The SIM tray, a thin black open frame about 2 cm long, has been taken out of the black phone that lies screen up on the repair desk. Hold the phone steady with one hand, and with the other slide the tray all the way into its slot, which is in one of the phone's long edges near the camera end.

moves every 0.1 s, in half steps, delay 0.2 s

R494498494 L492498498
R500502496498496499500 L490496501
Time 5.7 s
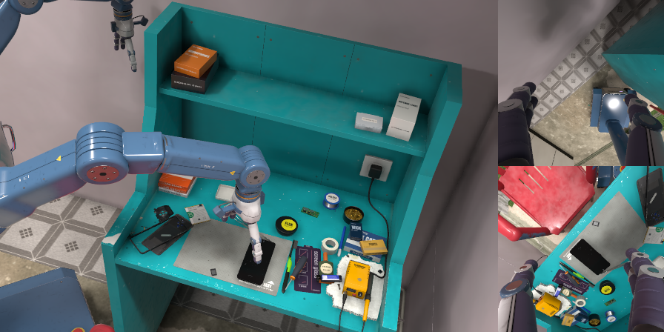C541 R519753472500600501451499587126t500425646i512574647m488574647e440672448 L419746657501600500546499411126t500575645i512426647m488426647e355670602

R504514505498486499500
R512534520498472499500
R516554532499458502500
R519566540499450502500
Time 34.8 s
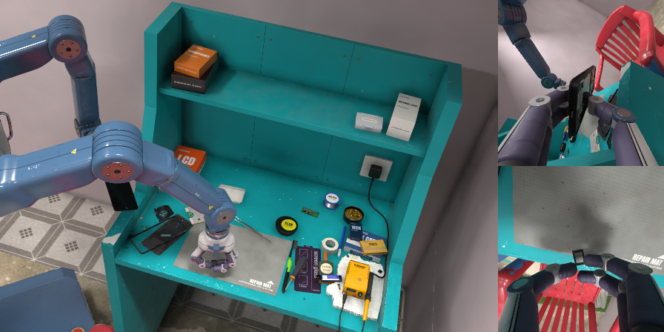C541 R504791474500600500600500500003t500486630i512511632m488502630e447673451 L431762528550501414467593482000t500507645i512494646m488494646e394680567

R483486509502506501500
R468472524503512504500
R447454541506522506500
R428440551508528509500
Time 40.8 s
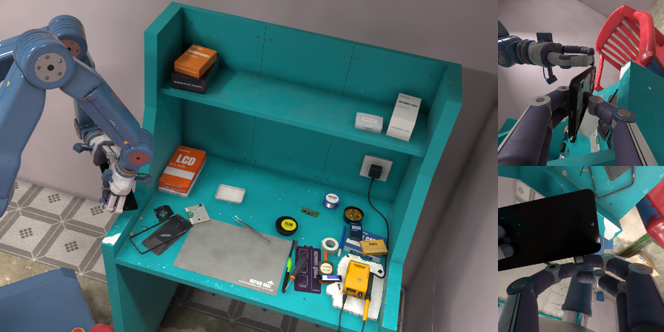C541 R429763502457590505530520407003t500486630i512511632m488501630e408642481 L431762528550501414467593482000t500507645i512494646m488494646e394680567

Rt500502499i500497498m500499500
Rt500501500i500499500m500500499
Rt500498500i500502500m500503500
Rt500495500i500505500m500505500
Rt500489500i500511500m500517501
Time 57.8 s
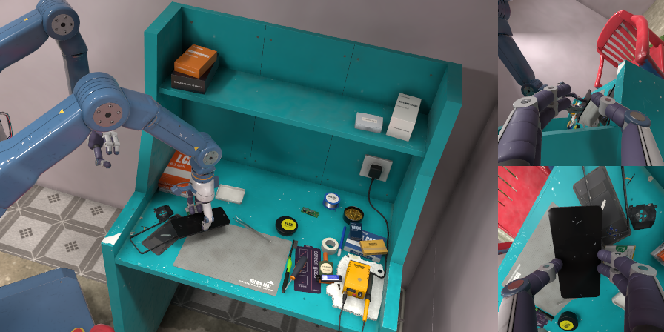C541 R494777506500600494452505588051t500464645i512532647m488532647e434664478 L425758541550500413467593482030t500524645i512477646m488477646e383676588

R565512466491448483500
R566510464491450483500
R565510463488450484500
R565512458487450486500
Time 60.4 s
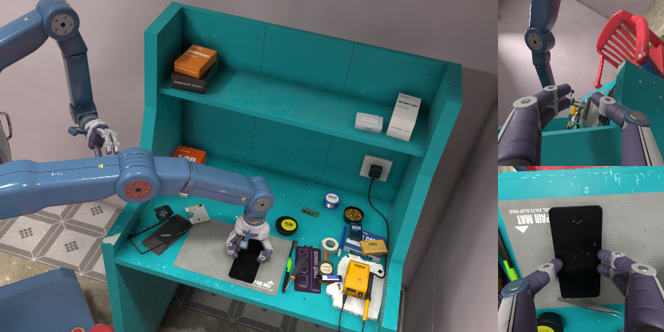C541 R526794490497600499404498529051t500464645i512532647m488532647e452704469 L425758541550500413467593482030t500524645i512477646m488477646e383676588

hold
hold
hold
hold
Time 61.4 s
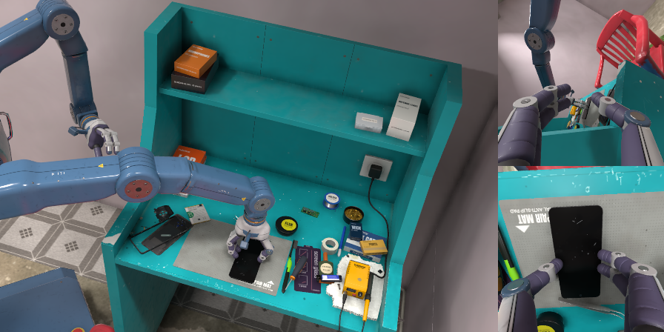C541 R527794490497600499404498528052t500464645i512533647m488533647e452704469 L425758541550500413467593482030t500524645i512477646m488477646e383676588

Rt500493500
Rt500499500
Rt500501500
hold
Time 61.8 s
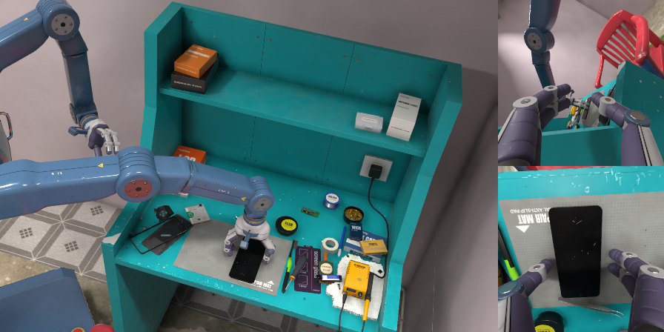C541 R527794490497600499404498528085t500447645i512550647m488550647e452704469 L425758541550500413467593482030t500524645i512477646m488477646e383676588

L497498498
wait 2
R469498490
R466492488498502503500
R464482487
R464474487
R462458486499500502500
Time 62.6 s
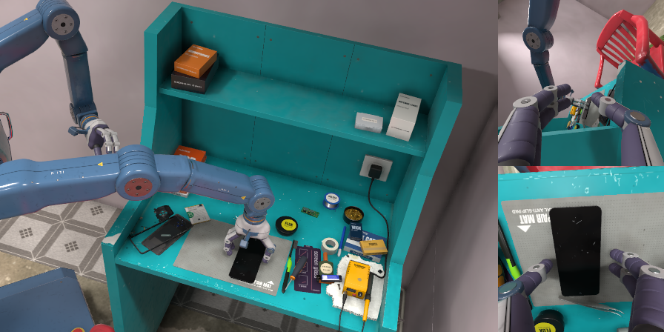C541 R526793490498600498404498529085t500448645i512550647m488550647e452702468 L425758541550500413467593482030t500524645i512477646m488477646e383676587

R459440486500500500500
R452428484
R442428481
R445440483
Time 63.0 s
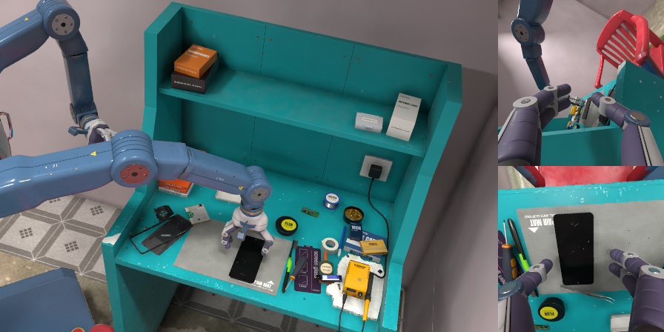C541 R524783489500600499404500529085t500448645i512550647m488550647e450688466 L425758541550500413467593482030t500524645i512477646m488477646e383676587

R461456487
R478474490
R490488494
hold
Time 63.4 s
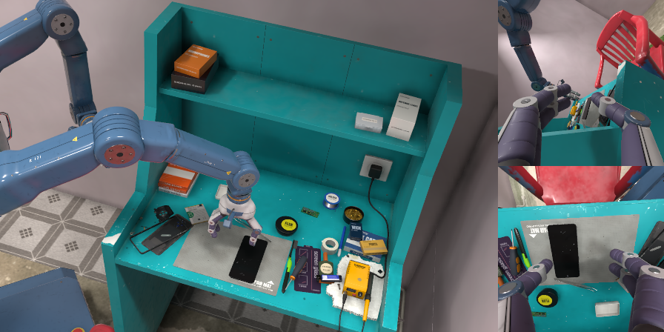C541 R515771487499600499404499529085t500448645i512550647m488550647e445671461 L425758541550500413467593482030t500524645i512477646m488477646e383676587

hold
hold
hold
R496498495
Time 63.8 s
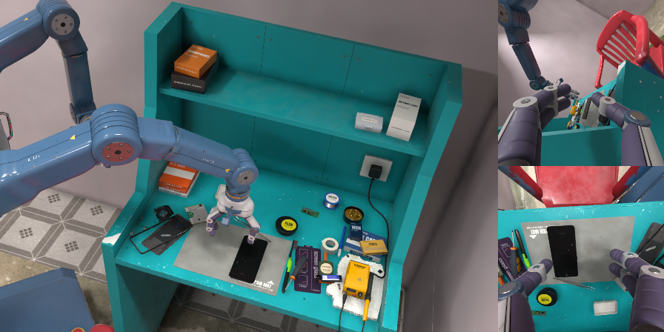C541 R514770487498600499404499529085t500448645i512550647m488550647e444670461 L425758541550500413467593482030t500524645i512477646m488477646e383676587

R497498494
hold
hold
R496498495
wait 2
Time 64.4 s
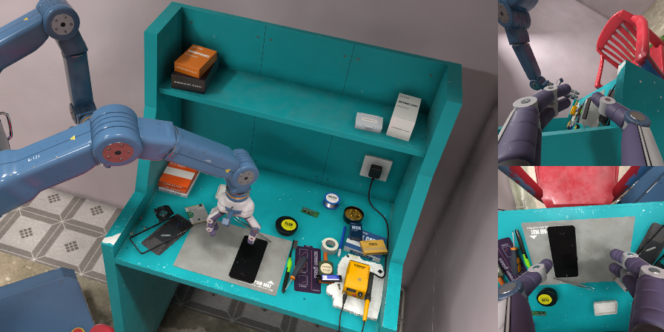C541 R514770486498600499404499529085t500448645i512550647m488550647e444670461 L425758541550500413467593482030t500524645i512477646m488477646e383676587

hold
hold
hold
hold
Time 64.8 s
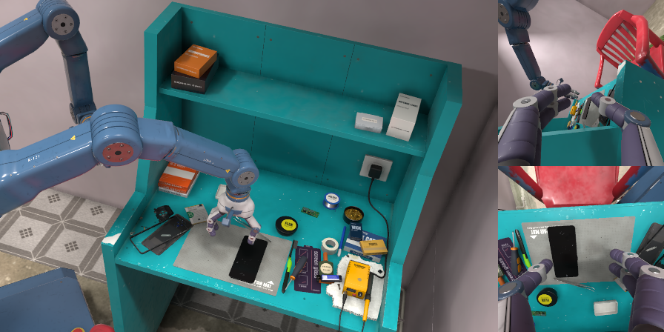C541 R514770486498600499404499529085t500448645i512550647m488550647e444671461 L425758541550500413467593482030t500524645i512477646m488477646e383676587

hold
hold
hold
hold
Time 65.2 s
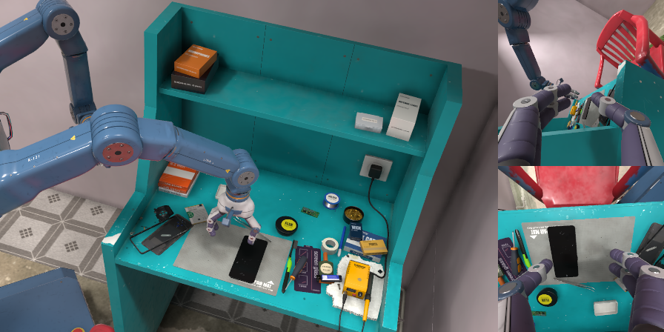C541 R514770486498600499404499529085t500448645i512550647m488550647e444671461 L425758541550500413467593482030t500524645i512477646m488477646e383676587

done
